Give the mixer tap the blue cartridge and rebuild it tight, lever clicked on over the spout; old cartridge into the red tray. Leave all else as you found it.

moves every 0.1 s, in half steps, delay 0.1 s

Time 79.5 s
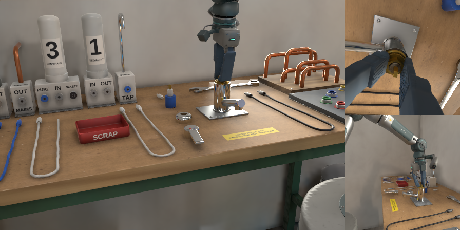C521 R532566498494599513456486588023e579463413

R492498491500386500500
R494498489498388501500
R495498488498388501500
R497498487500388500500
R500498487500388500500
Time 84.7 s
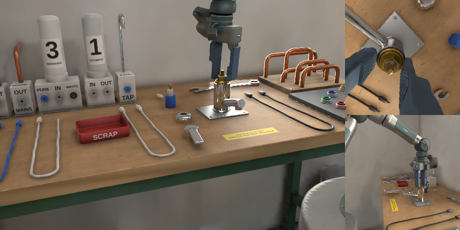C521 R531566499495600507443492582041e576465417

R518498500500604500500
R517498496500596500500
R512500493500572500500
R507500489499546498460
R504500492499522498500
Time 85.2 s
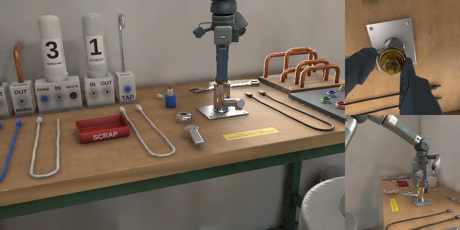C521 R534566499501600508522492597041e576465416

hold
R500500497500500500500
R502500499
hold
hold
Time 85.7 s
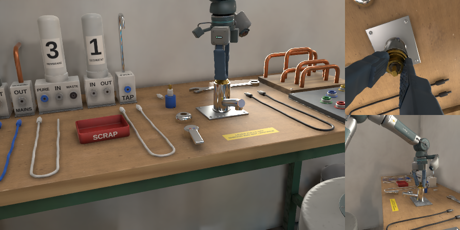C521 R534566498502600507528492596023e576465416

R500500500500484500500
R499500498500466500500
R496500498498440501500
R493500498498414501500
R492500496498398501500
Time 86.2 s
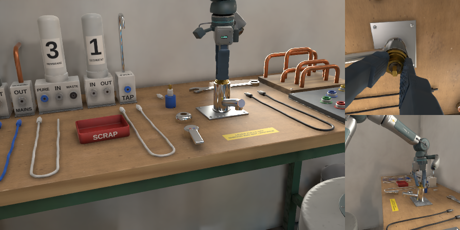C521 R533566498499600508487492599023e577465416

R491500495497392500500
R492500494497388500500
R492500491498388501500
R494500489500388500500
R497500490498388501500
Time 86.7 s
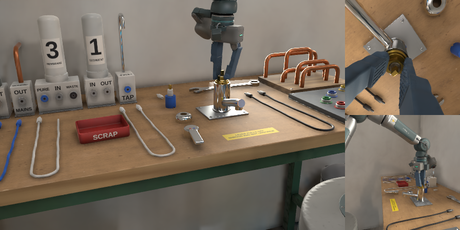C521 R531566496494600503409493541023e577465416

R498500488498390501500
R500500490498390501500
R501500489498388501500
R502500490498388501500
R505500491498388501500
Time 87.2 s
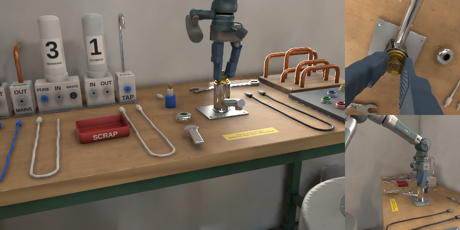C521 R531566493495600497417494445022e577466417

R506500492498388501500
R508500494498388501500
R507500496497390500500
R507500496497390500500
R507498499497388500500
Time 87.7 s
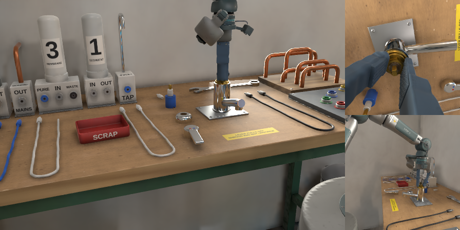C521 R534566492501600495503495400022e576466418

R508498501497388500500
R507496502497388500500
R505496503497392500500
R504494505497402500500
R501494502497426500500
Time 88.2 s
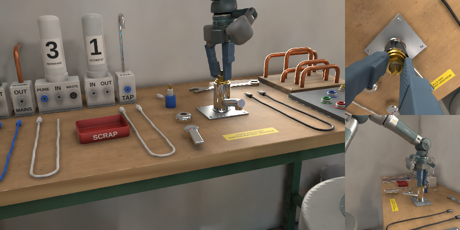C521 R536565494506600497585494447022e576466418

R500494500499452498500
R500496497500476500500
hold
R500498497
hold
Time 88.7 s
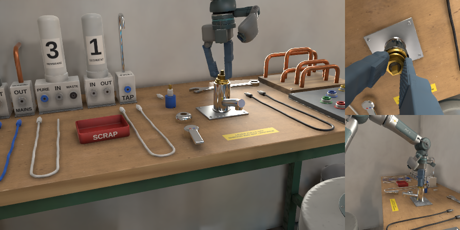C521 R536565494507600498594493466022e576466417

R500496497
R500490497
R500480497500498500500
R500464497
R502452496
R505452493498502501500
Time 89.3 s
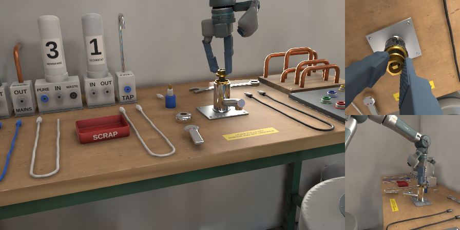C521 R536558494507600499594493467022e577465415

R514460489500504500500
R529482476500510500500
R548504461500516500500
R568530444500524500500
R578546434500528500500
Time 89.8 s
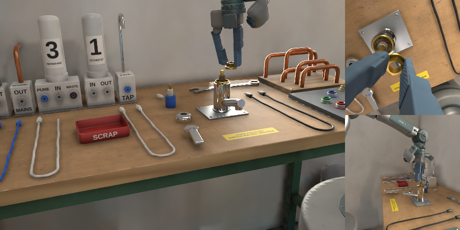C521 R546557486506600498589493455022e583461407

R575560433500528500500
R567570443499524498500
R549574459499518498500
R532574473500512500500
R514570486
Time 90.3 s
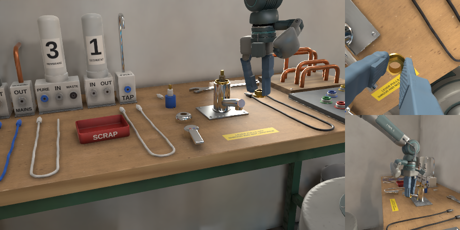C521 R561576473505600496579493439022e588459402

R505564493
R500554497
R500542497
R502524499
R502510499
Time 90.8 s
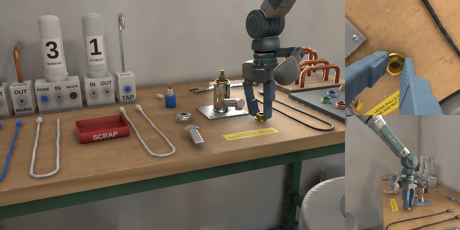C521 R562590472506600496578493438022e585461409

hold
R499502498
hold
hold
R502502499499500498518
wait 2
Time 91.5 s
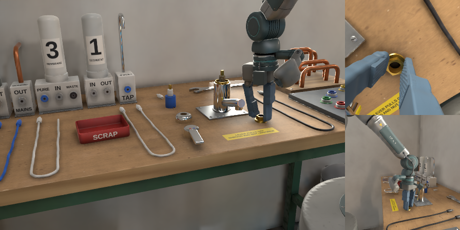C521 R562590472506600497578493438022e585461410

hold
hold
hold
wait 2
R502492496
R503480495
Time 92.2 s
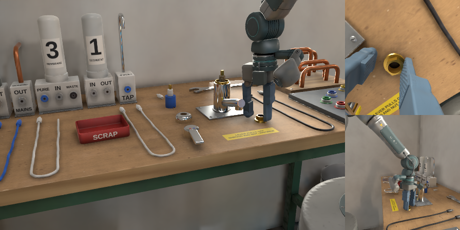C521 R562590472506600496578493438041e585461409

R503460495
R503442497
R502428499
R498422501
R485418510
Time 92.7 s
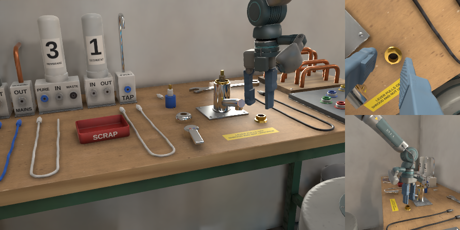C521 R562577472506600496578493438041e589458400

R469420523500500500490
R449426542
R430434557500500503500
R420452563
R421470562
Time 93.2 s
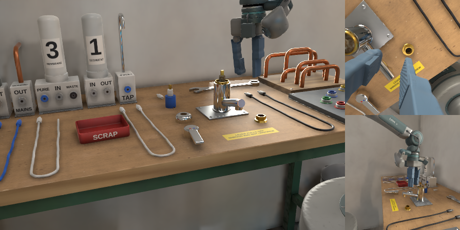C521 R550557482505600496578494438031e584460406

R435492551501500502500
R452508537
R474522519
R491534508
R500540500
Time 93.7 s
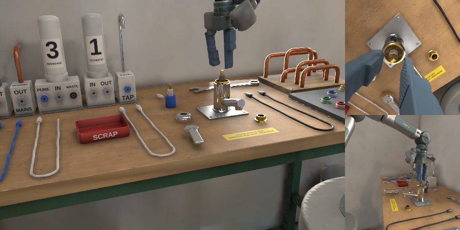C521 R536559493505600496578494438031e577465416

R500540500
R498528501
R497516503501500502469
hold
R502500499
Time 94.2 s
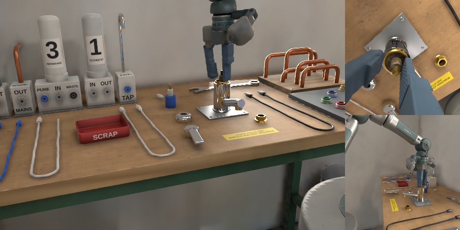C521 R535567493504600497578495438031e576466418

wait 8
R502500499
hold
hold
R502494499
R502490499
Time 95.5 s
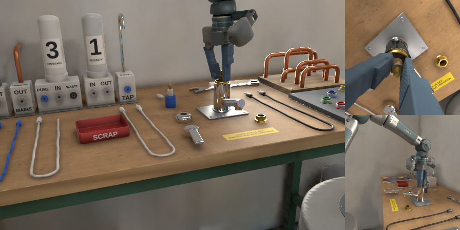C521 R535567493504600497578495438016e576466418

R502478499
R502466499
R500458497
R500456497
R502450499
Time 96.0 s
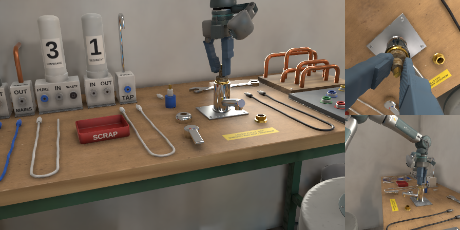C521 R535560493504600497578495438016e577465416

R500452500
R496464495501500502500
R488480492504500505500
R468496483509500511500
R447502474514500514500
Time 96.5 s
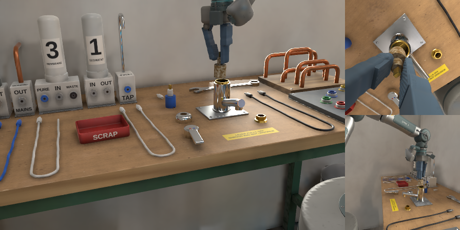C521 R531553492500600500579500438016e578463412

R425504466521500522500
R407502460524500527500
R402500456526500528500
R401502455523500528500
R401506455518500522500
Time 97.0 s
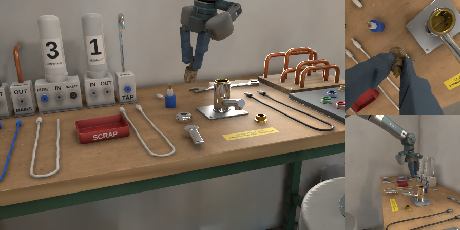C521 R507554481479595521575530441016e579459400

R399512456513500515500
R399520456502500506500
R401526455495498497500
R401530455487498487500
R401532455482500481500
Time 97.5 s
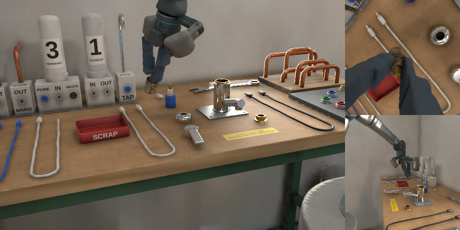C521 R480560469478595522575530442016e565464402

R401532455477500478500
R403530455475500476500
R414526459477500478500
R428522466481500480500
R450514477486500486500
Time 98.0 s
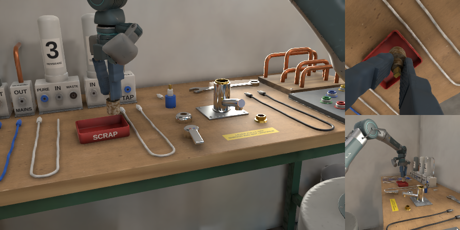C521 R455569458500600501578500438016e536483412

R470508486491500492500
R488500492
R499498496
hold
hold
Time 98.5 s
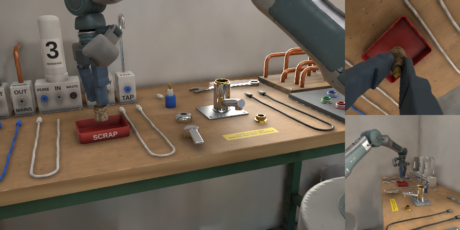C521 R451571456504600497578495438016e531489414

R502500499
R502504499
R502514499
R503526500
R504532499
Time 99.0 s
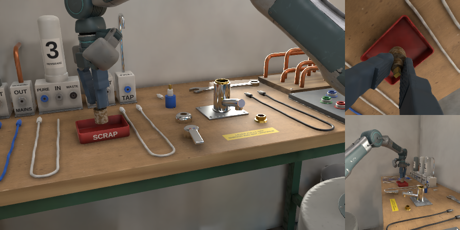C521 R450575457504600497578495438016e530490415

R503528497
R503518497
R502510499
hold
hold
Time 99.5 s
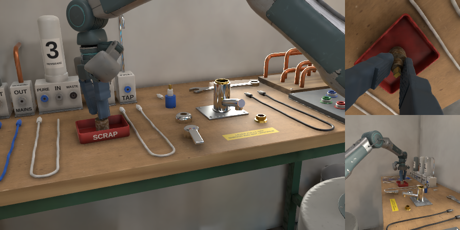C521 R450580457504600497578495438016e530491415

hold
hold
R502496499500500500515
hold
R503498497
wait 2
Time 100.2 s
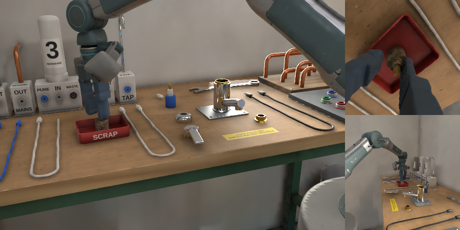C521 R451580456504600497578495438031e530491415

hold
R503488497
R506478495
R506462495
R506452498
R507450505501500502500
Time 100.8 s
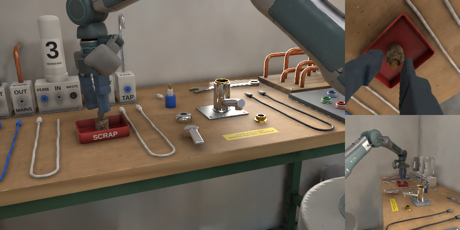C521 R451573456504600497578495438031e531489414

R513456510504500505513
R527470527510500512500
R543486543518502522500
R558496561524502529500
R568500573528502534500
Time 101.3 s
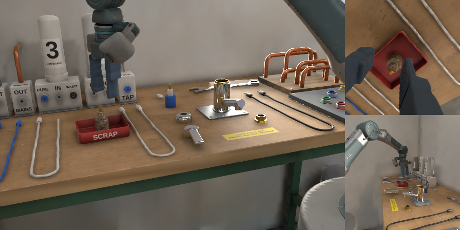C521 R459567466489599509577514438044e545477411

R573502580525502531500
R575502581519502523500
R573498582506504508500
R575496581494504492500
R573496580481502477500
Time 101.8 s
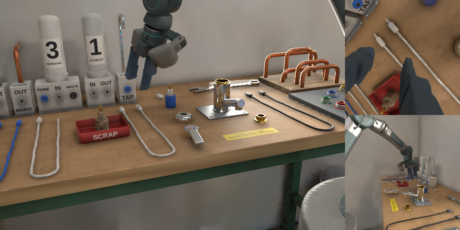C521 R479568488476595520572531438044e559470415

R574492577473502468500
R567492572473504468500
R558492561476504471500
R543492540482502478500
R526494522491500486500
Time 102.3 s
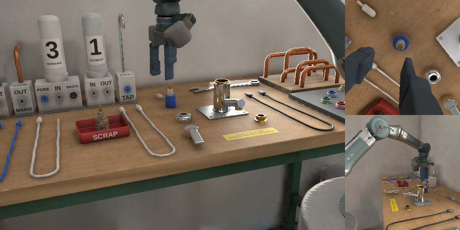C521 R495567506501600498575498434044e553484434

R514494507496500493500
hold
R502498499
hold
R502500499500500500487
R504504502
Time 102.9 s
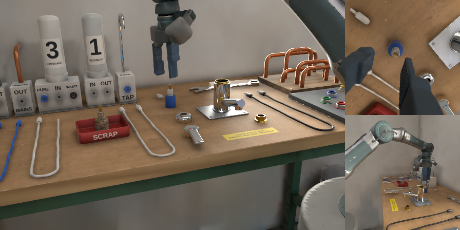C521 R496567507504600496575494434044e552487436

R505512503
R505526503
R504538502
R503542500
R503540500
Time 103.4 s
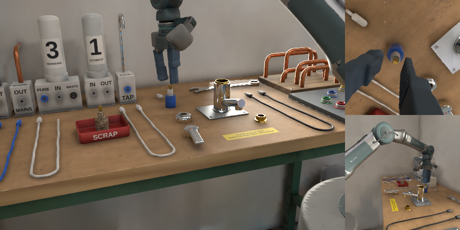C521 R497574508504600496575494434031e551489438

R500530500
R498520501
R498506501
hold
hold
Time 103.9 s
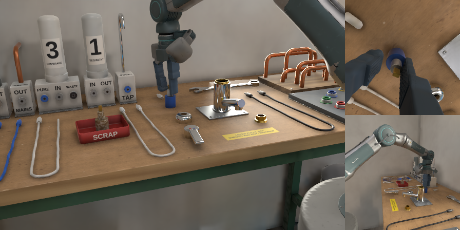C521 R496580509504600496575494434031e550490439

R503498497501500502469
hold
R502496499500500500500
hold
hold
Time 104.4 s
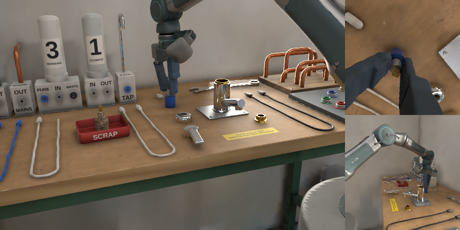C521 R496580509504600496575495434016e550490439

hold
hold
hold
R503490497
R503480497500502500500
R509462495500510500500
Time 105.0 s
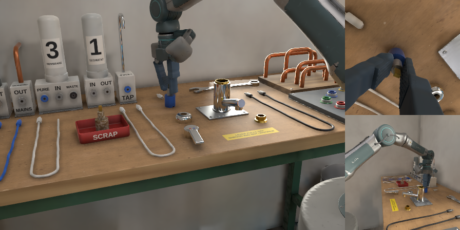C521 R496579509504600496574495433016e551490439

R518448490500522500500
R530434483500542500500
R545426476500564500500
R557424471502584499500
R564428468502596499500
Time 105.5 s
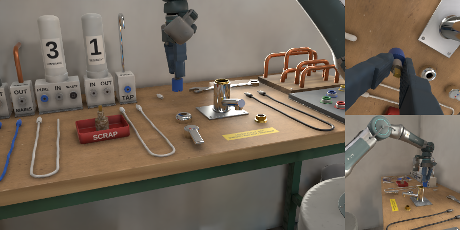C521 R505562505502600495535495406016e559479431

R566442467500602500500
R568456470500604500500
R568474470499604498500
R566486474499602498500
R561494476500592497500
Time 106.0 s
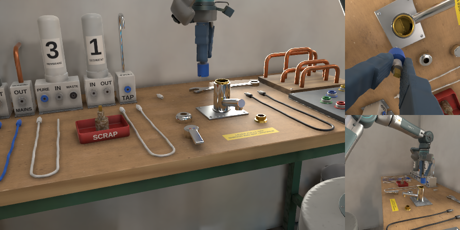C521 R523552497497600495443494418016e573468420

R552496481502578499500
R537496485502554499500
R524496491500532500500
R512498495500516500500
hold
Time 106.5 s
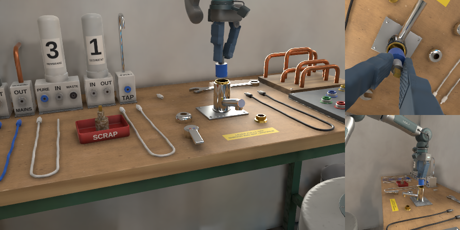C521 R531552494495600497413495451016e578464414

hold
hold
R500498497498500501500
R502502496498500504500
R502506496498500504500
R503510495498500504500
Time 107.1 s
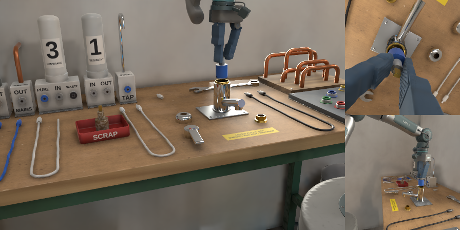C521 R531553494494600496413493452016e579464414

R502516496
R502518499
R502518499
R500516497
R500510497
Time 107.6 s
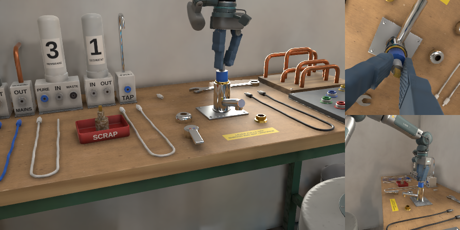C521 R532558494493600496413492452016e578464415

R500510497
hold
hold
hold
R502510499
R502514499
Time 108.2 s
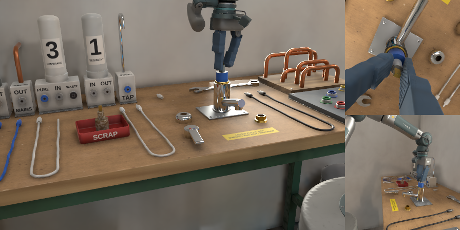C521 R531558494493600496413492452016e578465416

R502520499
R500526497
R500534497
R500536497
R500536497
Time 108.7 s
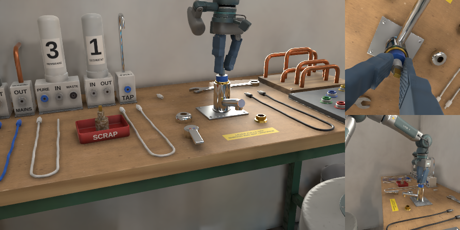C521 R532562494493600496413492452016e578465417

R500536497
R500536497
R499534498
R499530498
R499534498
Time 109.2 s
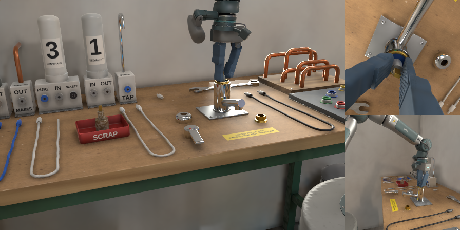C521 R532566494493600497413492452016e577466418

hold
hold
hold
R499524498
R499514498
R500506500
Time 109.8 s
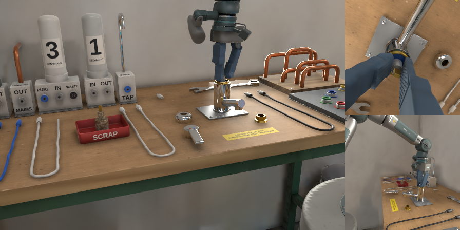C521 R532566494493600497413492452016e577466418

R500498500498498501515
R500496500498498501500
hold
hold
hold
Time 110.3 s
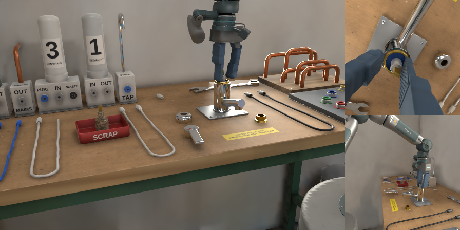C521 R532566494493600496413492451031e577466418

hold
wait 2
R503488497
R503478497
R503464497
R503454497
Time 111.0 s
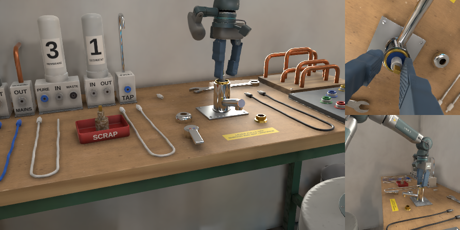C521 R532562494493600496413491451031e578465417

R505456496500494500500
R511466491500482500510
R520484481501460502500
R531500469501438502500
R544514459503416500500
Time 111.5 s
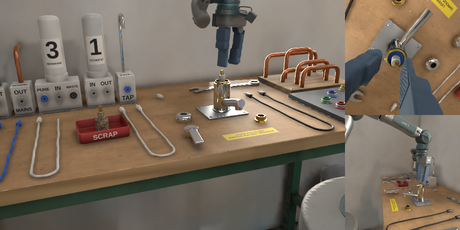C521 R536556490494600495430492429041e581463412

R554522453503400500500
R560530450500392500500
R562540452500392500500
R563554456500392500500
R564562458500392497500
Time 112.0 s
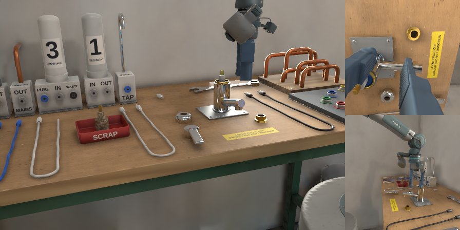C521 R551566478500600494520494402041e586459404

R557562466500400497500
R548556471500416497500
R536540481499440498500
R523522487500464500500
R511508494500484500500
